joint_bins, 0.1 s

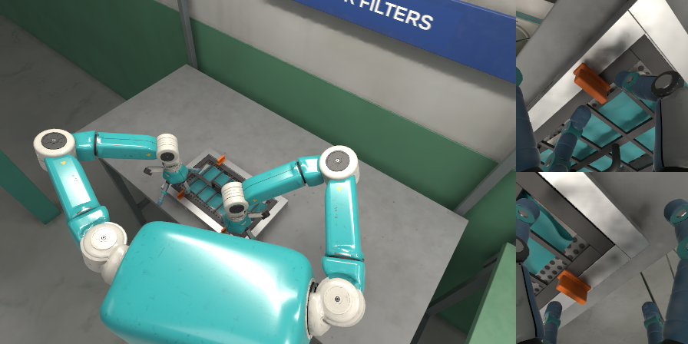R joints 105 20 -90 115 -84 69 141, 268 21 75, 0 0 -100, -89 45 0, 125, tips 0 -70 123, 69 0 123, 0 69 123, -69 0 123. L joints 88 72 -90 121 -86 72 129, 394 272 75, 0 0 -100, 44 90 0, 34, tips 0 24 123, 94 0 111, 0 -23 123, -92 0 112. Torso joints 432. Base. Camera -176 -144 1030, 59 13 -80, 22 -97 0

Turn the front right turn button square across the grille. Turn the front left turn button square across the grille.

130 138 132 133 134 132 123 253 128 128 128 128 128 128 128 128 128 128 128 128 133 132 129 124 136 133 120 68 128 128 128 128 128 128 128 128 128 128 128 128 128 128 128 128
